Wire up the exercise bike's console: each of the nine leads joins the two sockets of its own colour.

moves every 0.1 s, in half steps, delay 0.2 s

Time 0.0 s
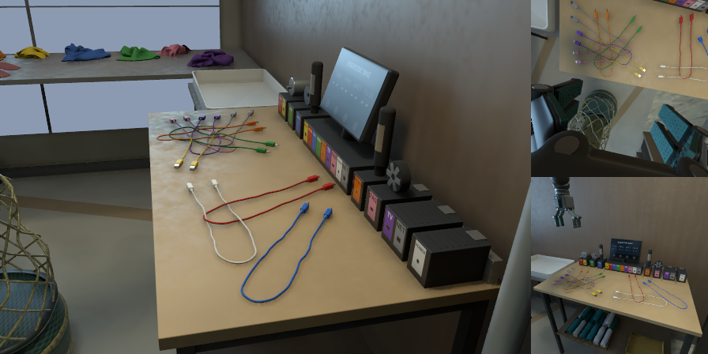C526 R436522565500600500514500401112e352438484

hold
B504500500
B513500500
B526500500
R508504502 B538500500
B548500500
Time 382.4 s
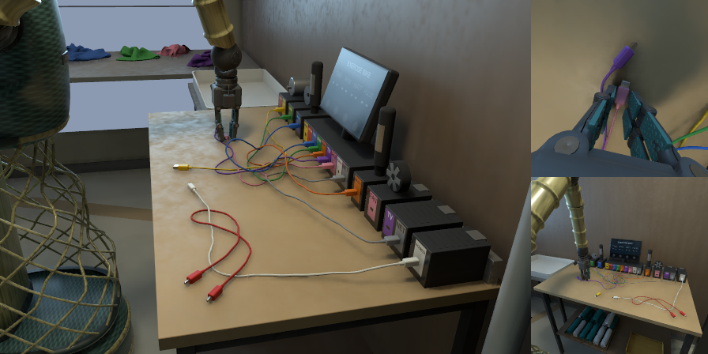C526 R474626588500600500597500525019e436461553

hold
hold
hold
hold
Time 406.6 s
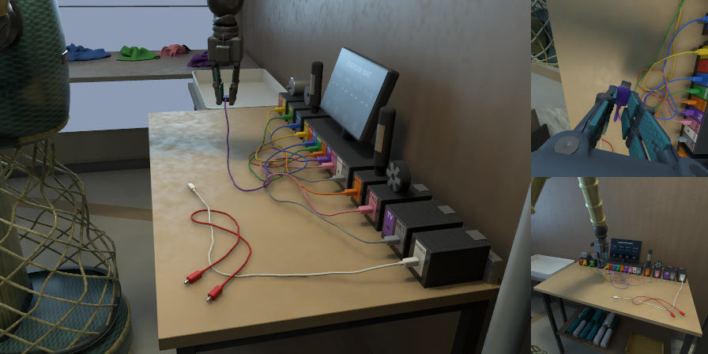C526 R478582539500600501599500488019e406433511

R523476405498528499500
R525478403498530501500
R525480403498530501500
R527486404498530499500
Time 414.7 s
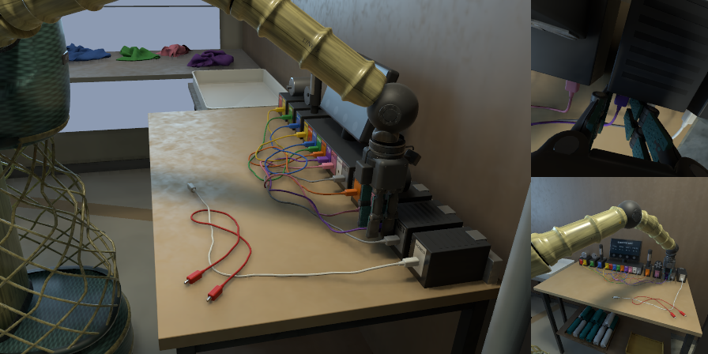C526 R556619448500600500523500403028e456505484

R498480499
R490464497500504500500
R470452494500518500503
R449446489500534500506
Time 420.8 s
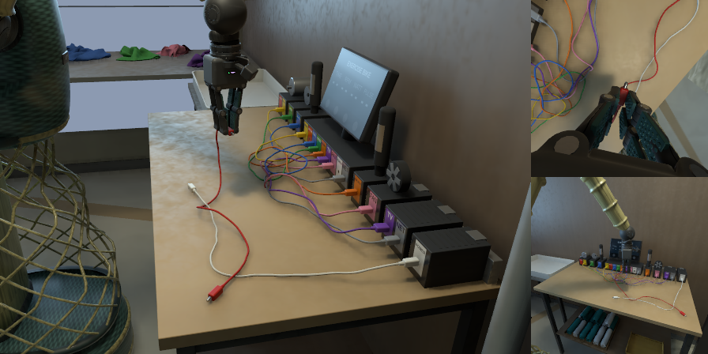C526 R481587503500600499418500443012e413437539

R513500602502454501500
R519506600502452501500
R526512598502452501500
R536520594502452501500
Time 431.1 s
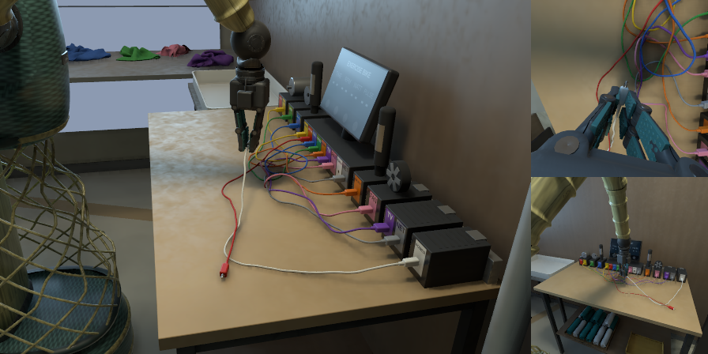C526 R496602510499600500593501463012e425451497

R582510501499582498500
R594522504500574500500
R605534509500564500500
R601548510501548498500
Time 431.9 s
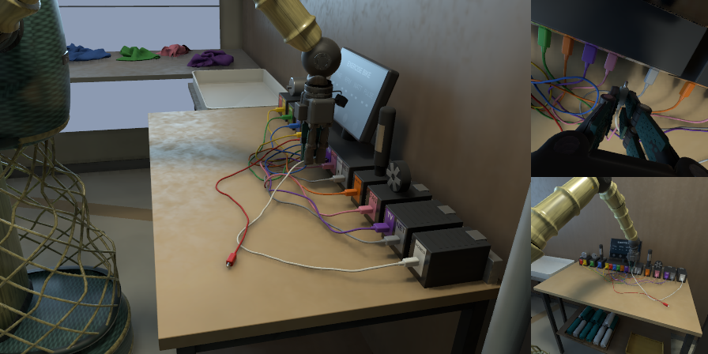C526 R534614512499600500524500403012e449475518

R502514501
hold
hold
hold
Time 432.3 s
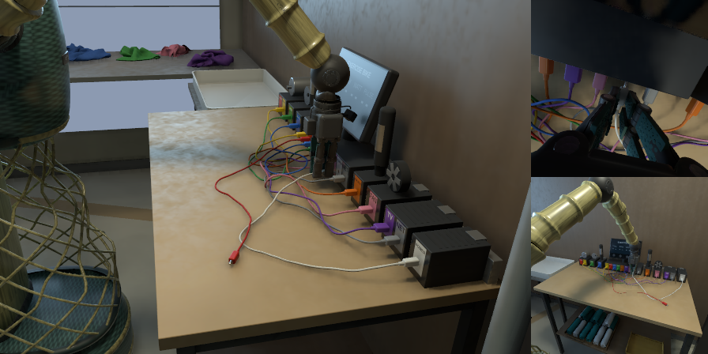C526 R537620512500600500522500402012e451479518

hold
hold
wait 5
R504498499
R506498500
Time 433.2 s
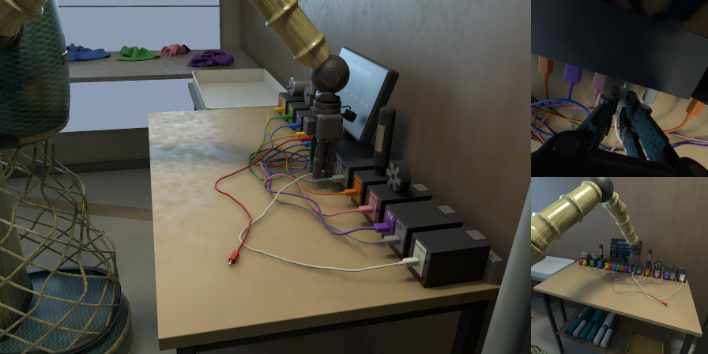C526 R537620512500600500522500403012e451479518

R508498500
R510498503
R511498505
R515500506
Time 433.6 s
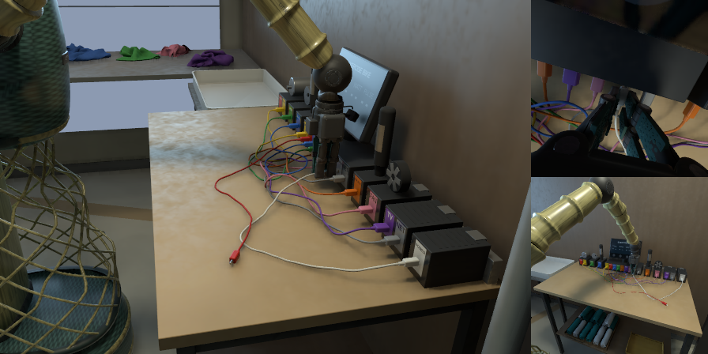C526 R539620512500600500522500403012e452480518

R523500506
R529500508
hold
hold
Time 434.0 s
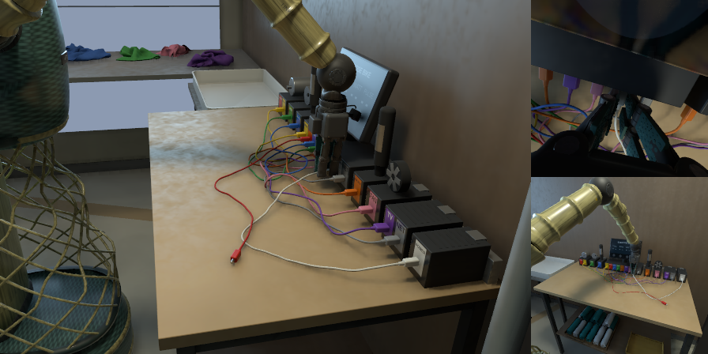C526 R541619512499600500523500403012e453482518

R506502502
R500502500
R498502499
hold
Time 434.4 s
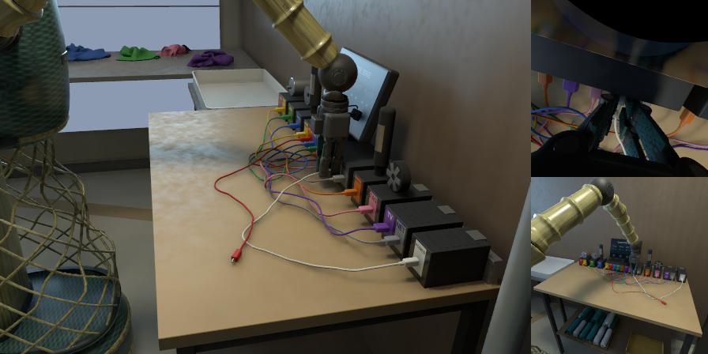C526 R541619512500600500522500403012e452481518

hold
R499500502500500500510
R499500502500500500509
hold
hold
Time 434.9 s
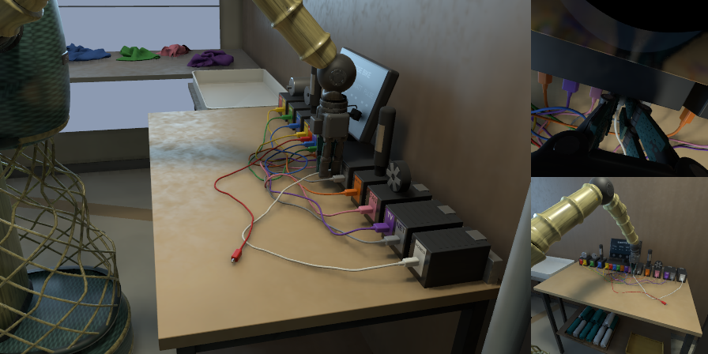C526 R541619513500600500522500403015e452481518

R498490499
R496474499
R486458492500508500500
R467444483500520500503
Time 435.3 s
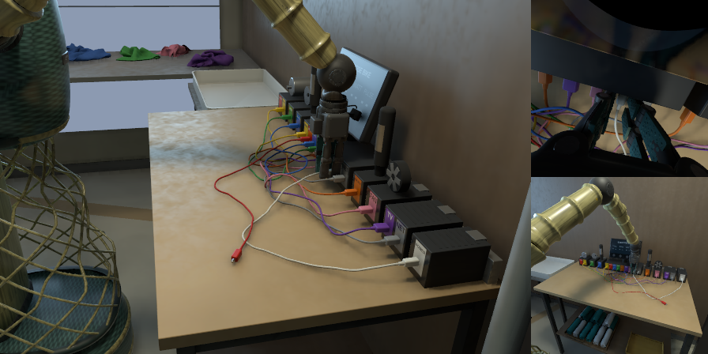C526 R540618512500600500522500403021e451479518

R443450465498540499507
R424466443498562501500
R417484421499578502505
R426496404500586500500
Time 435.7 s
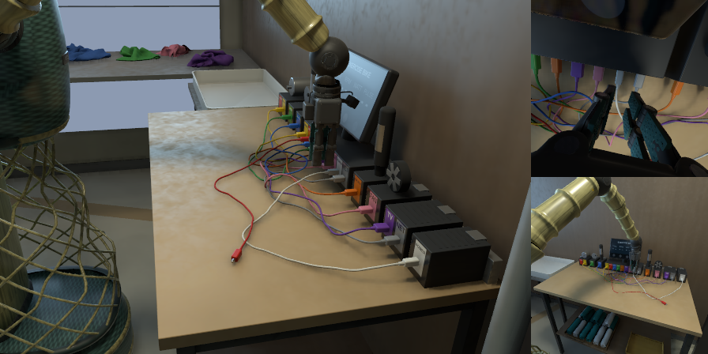C526 R531608507501600500500500400028e444467519

R433500392499586502505
R438500389499586502500
R440500389499586502506
R440502389499586502500
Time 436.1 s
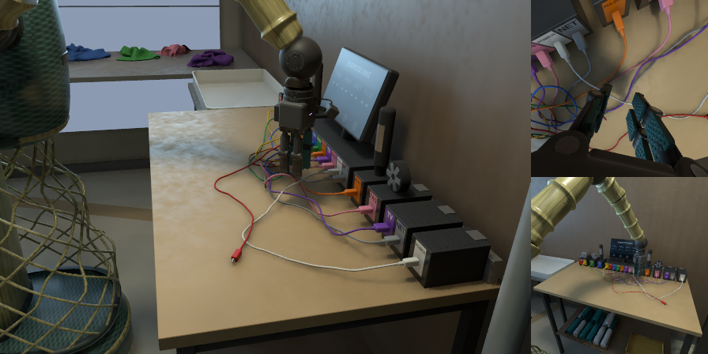C526 R515607485500600500441500419039e439462515

R440502387498586501505
R440504387498586501500
R441506392498582499505
R444512399500576500500
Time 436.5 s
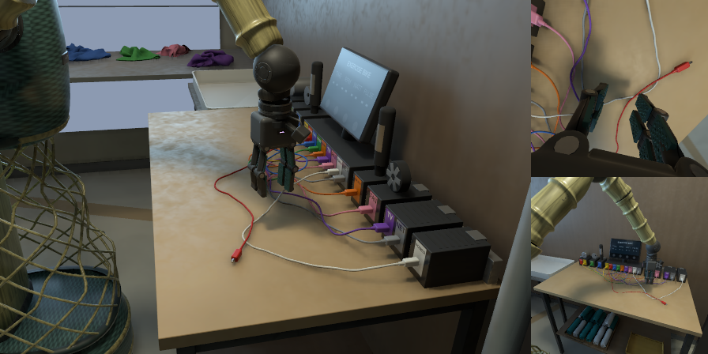C526 R501608458500600500402500480050e439462511

R455522418499558502500
R471534445498534501500
R486534474498514499500
R494522492
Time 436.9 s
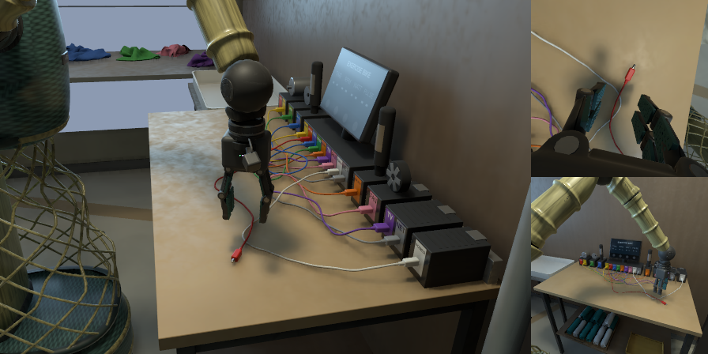C526 R491612441500600501402500522055e441466504

hold
R499500502
hold
hold
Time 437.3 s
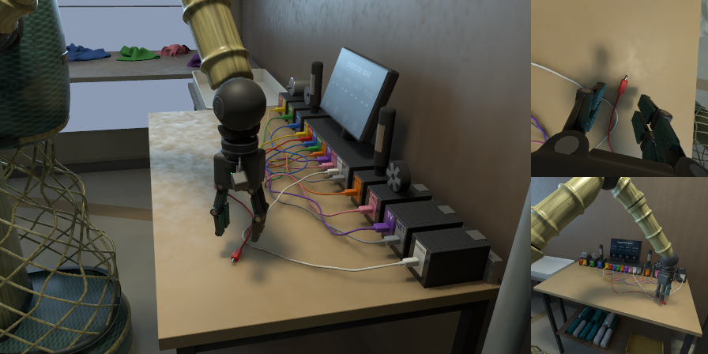C526 R490616439500600500403500525056e442468502

hold
R498510499500502500469
R499524498500506500468
R497538495500506500500
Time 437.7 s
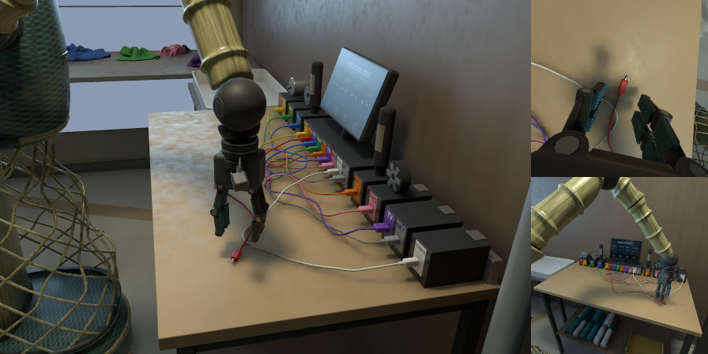C526 R490616439500600500403500525055e442468501

R497546495500506500500
R499538498
R500522500
R499508502
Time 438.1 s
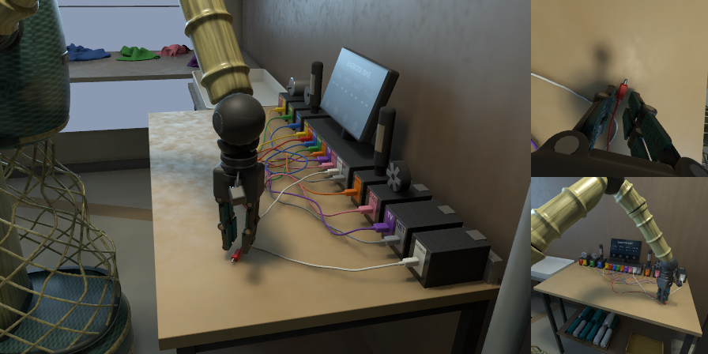C526 R490625438500600500404500529023e445474498

hold
hold
R500498500500500500476
hold
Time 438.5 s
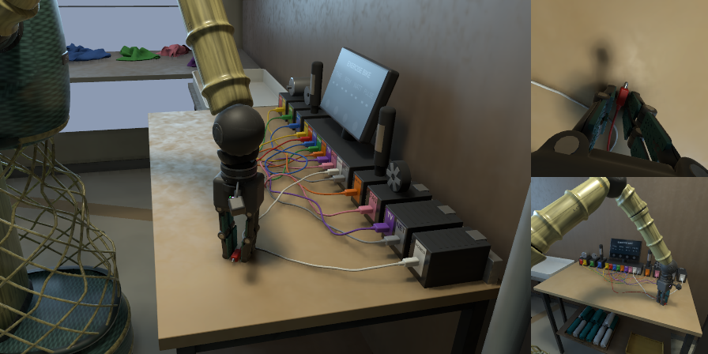C526 R490627438500600500404500529023e445475498

hold
hold
hold
hold
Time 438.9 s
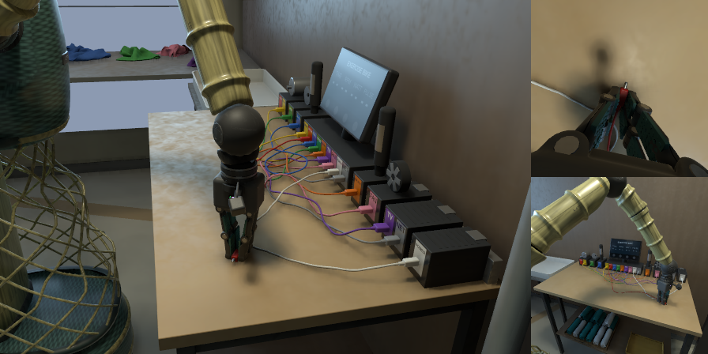C526 R490627438500600500404500529012e445475498

R499482504
R497460510500496500500
R494430521500490500500e480454538
R489410536499484502500e468438552
R484410562499478502500e456428559
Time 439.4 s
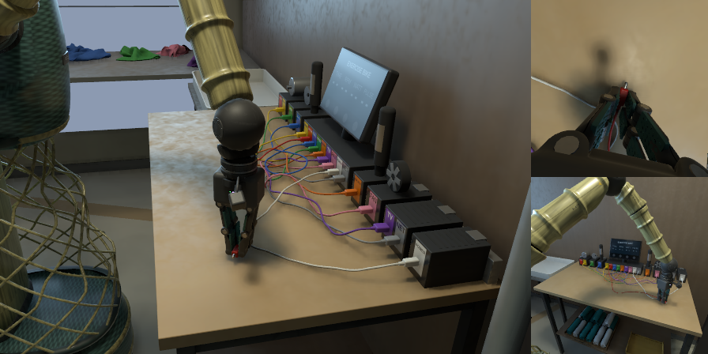C526 R489621439500600500404500527012e443469502

R475422582500472500500
R472430594500468500500
R471434598499468502500
R471438598501468502500
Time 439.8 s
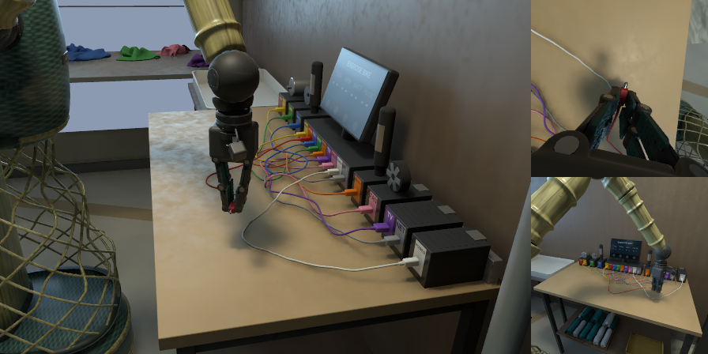C526 R485603453501600500400501509012e431453514

R472440600501466502500
R471446602501466502500
R474454609502468501500
R477464614502468501500
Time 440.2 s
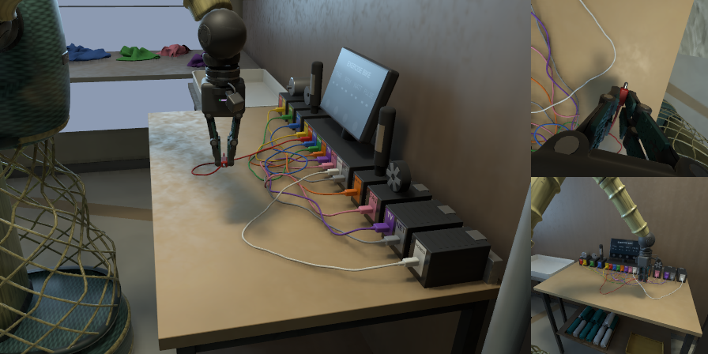C526 R479589477500600499402500482012e418440529

R478474616501468502500
R480482617501468502500
R481486619502468501500
R481484619502468501500
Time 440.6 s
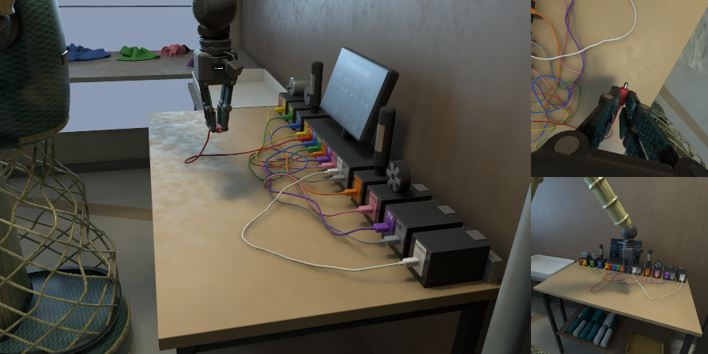C526 R474583498500600499407500462012e407434542

R480484619502468501500
R481486619502468501500
R481488619502468501500e460490552
R485492620502468501500e466496551
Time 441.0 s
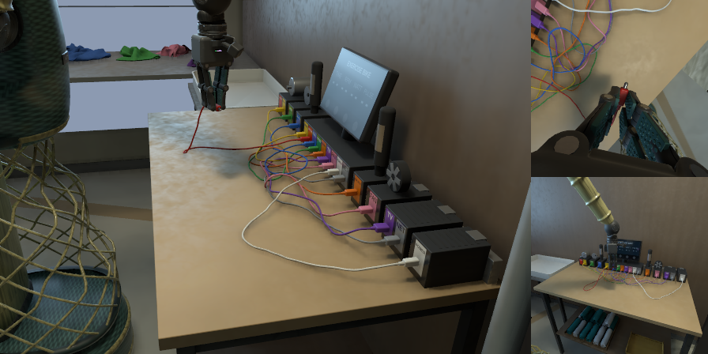C526 R470579523500600499419500441012e397430554

R489498621502468501500e474498537
R496508621502468501500e492500508
R502516620504468501500e506504502
R509522618504468501500e522510495
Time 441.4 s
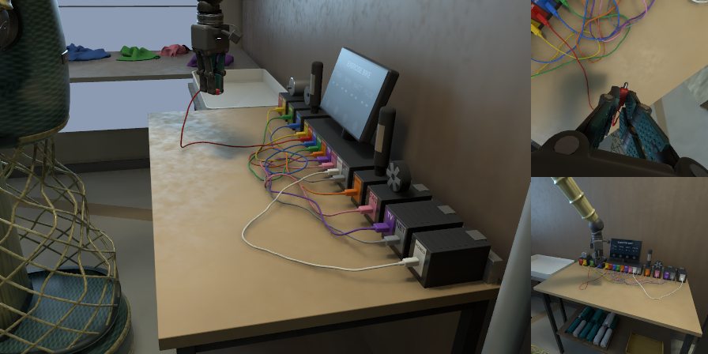C526 R468578549500600498435499424012e391430563

R511526618502470501500e533514492
R512526621502470501500e537518499
R513526619502470501500e540524506
R511528618502470501500e543528511
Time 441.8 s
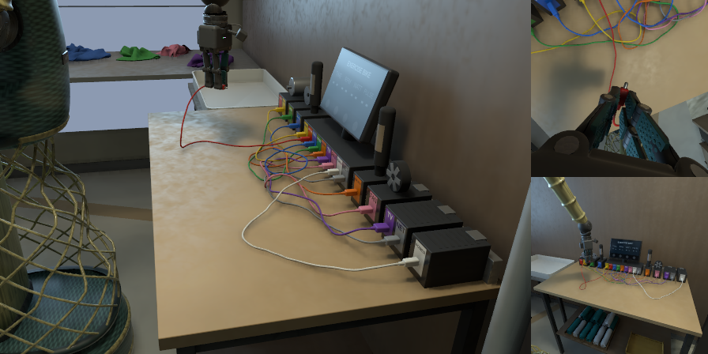C526 R470583574500600499455499411012e396433564

R511528618502470501500e545530512
R511526618504470499500e546534514
R515528618504470499500e553540510
R524532614502470501500e559548519
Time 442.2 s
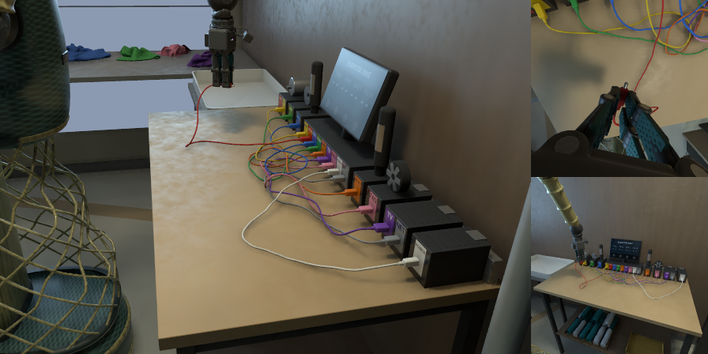C526 R472588599500600498476498403012e405440568

R535536610502470501500e570560516
R552542602502472499500e574570519
R567548594502474499500e574582525
R579550585502476499500e585594514
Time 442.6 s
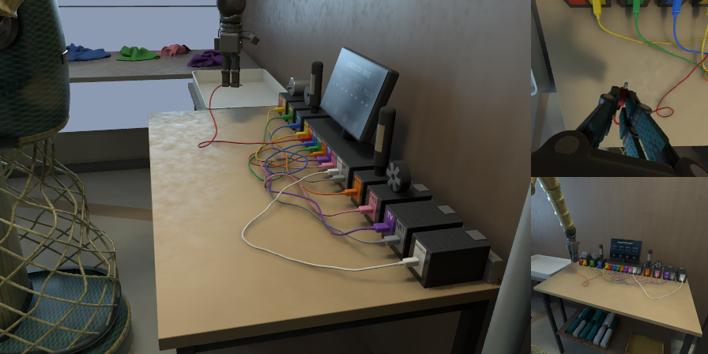C526 R479596623499600499498499400012e419452573

R587554578502476499500e581600513
R584560565502480499500e571602521
R571564553502484499500e568602509
R549560533502490499500e551582503
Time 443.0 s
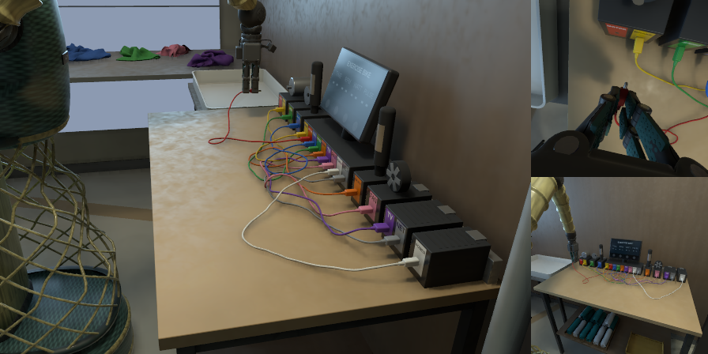C526 R496607641499600499517499401012e436473577

R529552514e530556506
R514534504e513528505
R504516501e505512503
Re502504501
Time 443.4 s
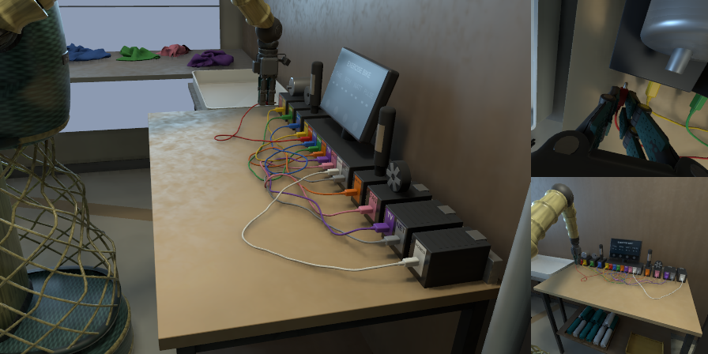C526 R505619647499600500523500403012e443486578

hold
hold
hold
hold
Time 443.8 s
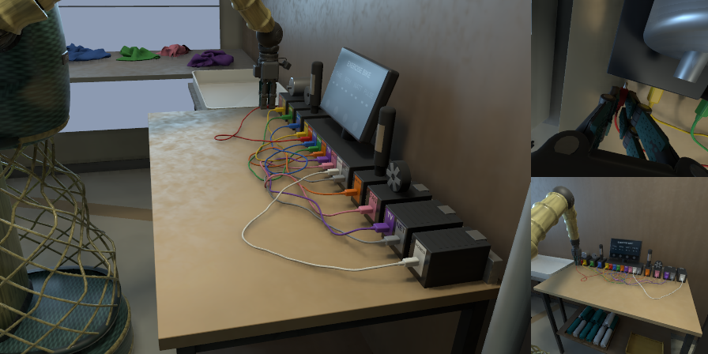C526 R506620647500600500522500403012e443487578

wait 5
R506498502
R512496503
R512498503
R512498503
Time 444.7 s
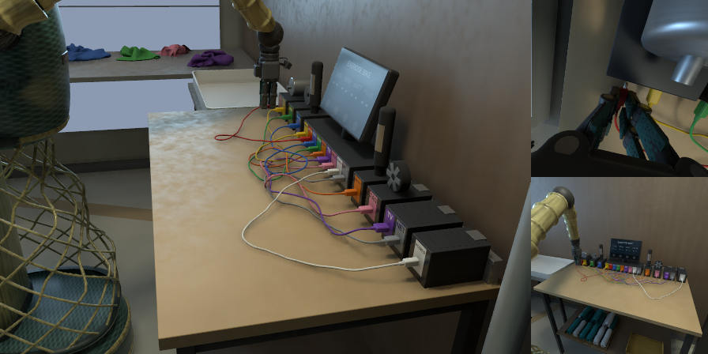C526 R507619647500600500522500403012e444488578

R514498504
R515500504
R519500505
R521500506
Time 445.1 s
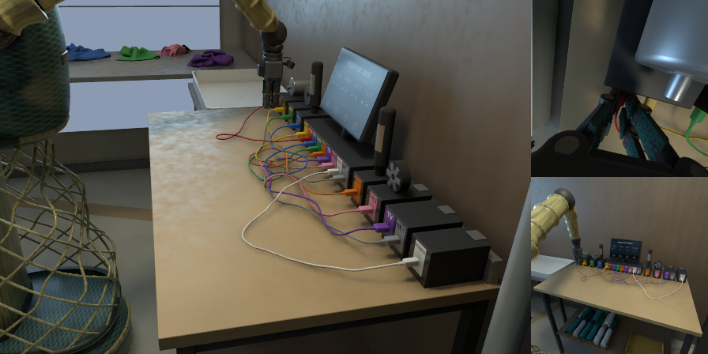C526 R509619648499600500522500403012e445490578

R519502505
hold
R506502502
R498502499
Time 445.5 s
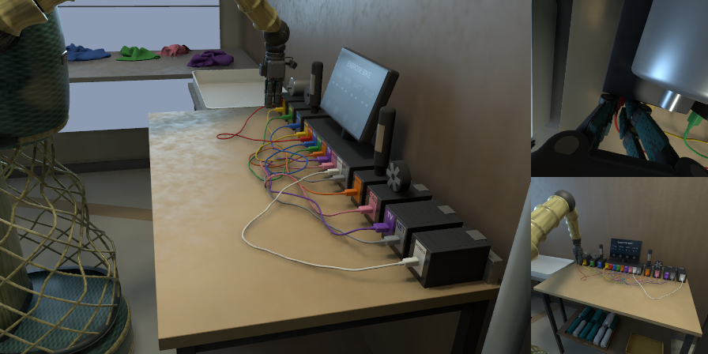C526 R510619648499600499522500403012e445491579

hold
R498500499
hold
hold
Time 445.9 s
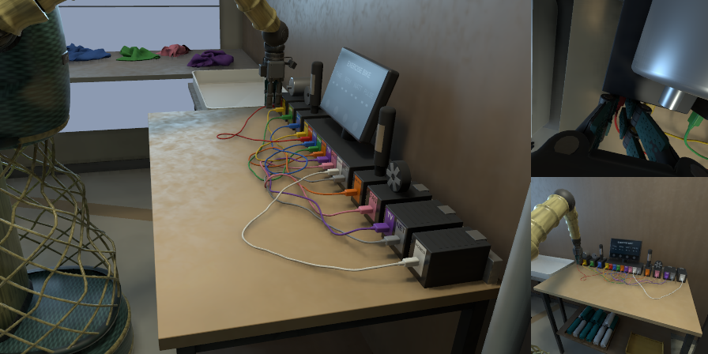C526 R510619648500600500522500403012e445490579

R498500499500500500510
R498500499500500500509
hold
hold
R498492499
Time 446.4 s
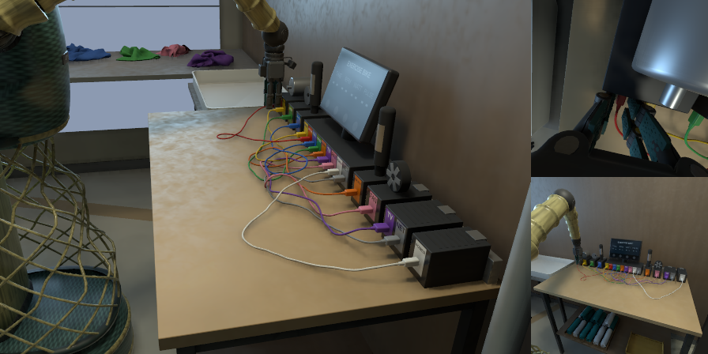C526 R510619648500600500522500403021e445490578

R496480499
R484462498500500500508
R465444493
R438442486498500499521
R410454479e457420483
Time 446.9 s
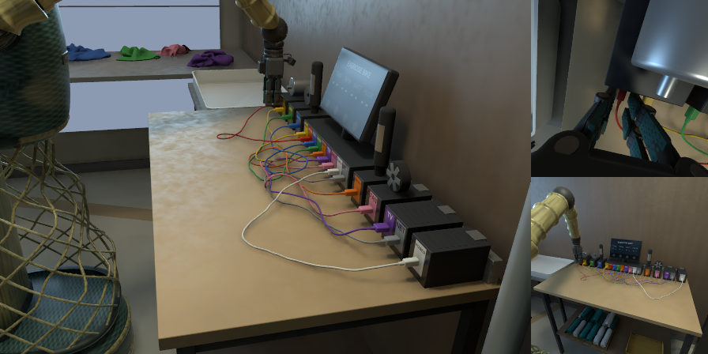C526 R506612647500600500522500403029e441482577

R399468476500500500524
R401476476
R418480481499500502511
R445486488
